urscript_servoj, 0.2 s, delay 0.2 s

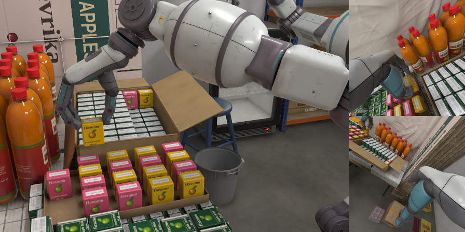R joints -25 79 107 119 96 -98 19, 451 -558 427, 0 0 -100, 100 0 0, 119, tips 21 -14 152, 30 130 154, 6 130 155. L joints 132 21 -83 70 62 -76 53, 980 20 289, 5 0 -100, -100 -4 -5, 42, tips 21 -23 153, 34 -86 154, 9 -85 155. Torso joints 312. Base. Camera 992 775 622, -24 -88 -41, -96 26 0
servoj([-0.4365, 1.3798, 1.8670, 2.0788, 1.6809, -1.7185, 0.3291]) # right
rq_move(0) # right
set_thumb([0.021, -0.014, 0.152]) # right
set_index([0.030, 0.130, 0.154]) # right
set_middle([0.006, 0.130, 0.155]) # right
servoj([2.3002, 0.3594, -1.4537, 1.2240, 1.0834, -1.3302, 0.9274]) # left
rq_move(165) # left
set_thumb([0.021, -0.023, 0.153]) # left
set_index([0.034, -0.086, 0.154]) # left
set_middle([0.009, -0.085, 0.155]) # left
set_torso([0.312])
set_base([0.000, 0.000, 0.0000])

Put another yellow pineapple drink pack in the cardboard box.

servoj([-0.4432, 1.3763, 1.8677, 2.0819, 1.6795, -1.7143, 0.3280]) # right
servoj([2.3081, 0.3329, -1.4605, 1.4048, 1.0739, -1.4252, 1.0998]) # left
rq_move(197) # left
set_thumb([0.022, -0.033, 0.151]) # left
set_index([0.033, -0.081, 0.153]) # left
set_middle([0.009, -0.080, 0.154]) # left
set_torso([0.315])
set_base([0.000, 0.000, -0.0002])
